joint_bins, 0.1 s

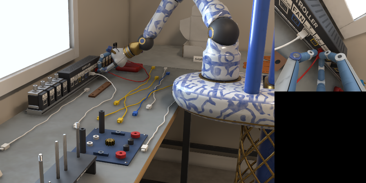R joints 58 53 34 117 -25 -31 47, 618 -188 56, 84 2 -54, 22 -92 32, 10, tips 0 -17 146, 5 2 140, -12 12 145. Torso joints 584. Base. Camera -40 1513 527, 26 -92 -31, -96 -28 2

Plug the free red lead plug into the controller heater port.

129 127 128 130 128 127 128 26 128 128 128 129 128 128 128 128 128 128 128 128 128
